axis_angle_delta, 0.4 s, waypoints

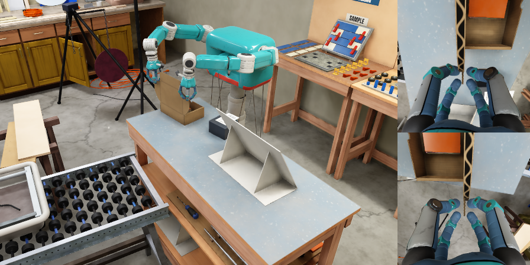R 588 -115 194, -2 11 -99, 73 -68 -9, 21, tips 0 -18 123, 17 0 123, 0 17 123, -16 0 124. L 582 170 193, 0 -9 -100, -68 -73 7, 18, tips 0 16 123, 18 0 123, 0 -15 123, -16 0 123. Base. Camera 1669 1507 1067, -55 -63 -54, -75 66 0

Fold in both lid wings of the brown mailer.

right position: 0.0 0.2 -0.7; gripper: 0.8; thumb: 0.0 0.7 0.1; index: -0.8 0.0 0.0; middle: 0.0 -0.8 0.0; ring: 0.9 0.0 0.0
left position: -0.1 -0.3 -0.7; rotation: 0.99 -0.06 -0.15 0.8; gripper: 0.2; thumb: 0.0 -0.8 0.0; index: -0.7 0.0 0.0; middle: 0.0 0.9 0.0; ring: 0.9 0.0 0.0
base: 0.0 0.0 0.0
